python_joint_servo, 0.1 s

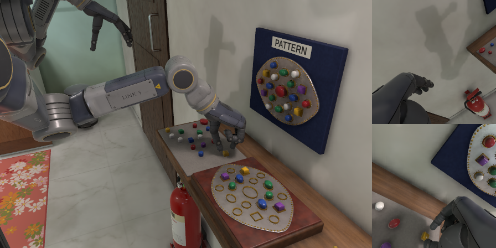R joints -70 52 75 94 -50 -67 -4, 537 -74 32, 0 0 -100, 98 -17 0, 8, tips 15 30 125, 15 63 126, 6 44 74, -9 40 66, -21 39 59. L joints -89 -66 137 129 80 -107 21, 334 341 232, 0 0 -100, -100 0 0, 96, tips 15 12 123, 21 -106 124, 4 -106 125, -13 -107 122, -28 -104 102. Torso joints 569. Base. Camera 227 -611 424, 31 83 -47, 93 -37 -4
right.servo_j([-1.227, 0.911, 1.315, 1.639, -0.867, -1.164, -0.067])
right.gripper.move(0.008)
right.move_thumb(0.015, 0.030, 0.125)
right.move_index(0.015, 0.063, 0.126)
right.move_middle(0.006, 0.044, 0.074)
right.move_ring(-0.009, 0.040, 0.066)
right.move_little(-0.021, 0.039, 0.059)
left.servo_j([-1.552, -1.155, 2.388, 2.257, 1.397, -1.867, 0.364])
left.gripper.move(0.096)
left.move_thumb(0.015, 0.012, 0.123)
left.move_index(0.021, -0.106, 0.124)
left.move_middle(0.004, -0.106, 0.125)
left.move_ring(-0.013, -0.107, 0.122)
left.move_little(-0.028, -0.104, 0.102)
torso.move(0.569)
base.move(0.000, 0.000, 0.000)

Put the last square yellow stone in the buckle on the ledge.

right.servo_j([-1.234, 0.885, 1.330, 1.624, -0.849, -1.140, -0.053])
right.move_index(0.015, 0.063, 0.125)
right.move_little(-0.021, 0.039, 0.058)
